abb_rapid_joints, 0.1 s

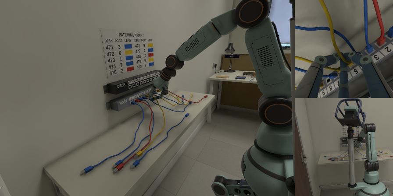R joints -2 3 112 13 19 -30, 536 42 117, 56 10 -82, 76 33 56, 0, tips 0 -10 148, 5 1 143, -5 3 145. Torso joints 125. Base. Camera 43 728 413, 57 -75 -33, -80 -59 -6
MoveAbsJ [-2.4,3.3,111.9,13.1,19.2,-30.3], vmax, fine, tool0;
g_MoveTo 0.0;
Set_thumb [0.0,-10.1,147.6];
Set_index [5.2,0.8,142.8];
Set_middle [-5.2,2.7,145.5];
Set_torso [125.3];
Set_base [0.0,0.0,0.0];

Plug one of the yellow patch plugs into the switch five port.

MoveAbsJ [-2.2,4.2,110.9,13.7,19.3,-31.3], vmax, fine, tool0;
g_MoveTo 8.4;
Set_thumb [0.0,-7.8,146.7];
Set_index [-1.8,-0.9,139.0];
Set_middle [-11.7,24.2,151.0];
Set_base [0.2,0.0,0.0];
